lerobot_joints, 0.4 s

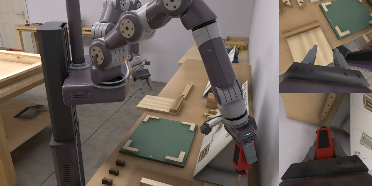R joints 45 52 -4 106 -119 -19 78, 448 -483 198, 40 -1 -92, 0 100 -1, 46. L joints 51 36 50 100 73 38 -11, 287 257 108, 28 -59 -76, -90 -43 -1, 54. Torso joints 885. Base. Camera 35 -1044 659, 14 91 -39, 99 -16 0
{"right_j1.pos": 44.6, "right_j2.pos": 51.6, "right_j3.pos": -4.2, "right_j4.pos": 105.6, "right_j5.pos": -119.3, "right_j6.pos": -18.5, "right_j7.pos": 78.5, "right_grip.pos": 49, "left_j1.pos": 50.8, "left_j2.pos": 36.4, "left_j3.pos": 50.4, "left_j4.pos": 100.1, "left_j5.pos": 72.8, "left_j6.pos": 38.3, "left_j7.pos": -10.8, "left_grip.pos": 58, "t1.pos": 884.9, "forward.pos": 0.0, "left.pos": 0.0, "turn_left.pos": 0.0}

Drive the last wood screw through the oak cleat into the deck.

{"right_j1.pos": 44.6, "right_j2.pos": 51.7, "right_j3.pos": -4.2, "right_j4.pos": 105.6, "right_j5.pos": -119.3, "right_j6.pos": -18.7, "right_j7.pos": 78.6, "right_grip.pos": 38, "left_j1.pos": 50.7, "left_j2.pos": 36.2, "left_j3.pos": 50.4, "left_j4.pos": 100.2, "left_j5.pos": 72.9, "left_j6.pos": 38.3, "left_j7.pos": -10.7, "left_grip.pos": 58, "t1.pos": 884.6, "forward.pos": 0.1, "left.pos": 0.1, "turn_left.pos": 0.0}
